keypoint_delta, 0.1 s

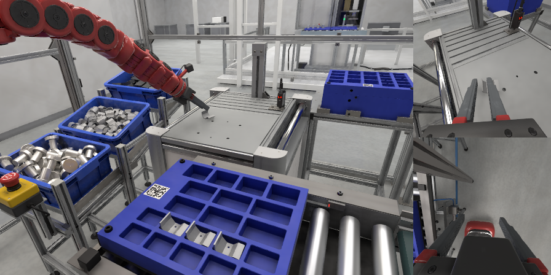R -47 245 -59, 0 100 0, -46 0 -89, 80. L -30 340 943, 57 67 48, 64 0 -77, 21. Camera 384, -2 45 89, 100 5 0

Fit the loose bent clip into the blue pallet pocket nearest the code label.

R500500500500500500500500500 L501510501497502500497502500
